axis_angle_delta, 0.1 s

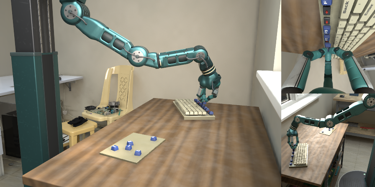R 678 74 72, -8 51 -86, -92 30 26, 1, tips 0 -11 153, 10 6 154, -3 2 150. Base. Camera 477 -1101 319, -9 98 -19, 100 9 0

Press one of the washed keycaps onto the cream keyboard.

position: 0.0 0.0 0.0; gripper: 0.0; thumb: 0.0 1.2 -0.6; index: -1.4 -0.8 -0.8; middle: 0.6 -0.3 -0.4
base: 0.0 0.0 0.0
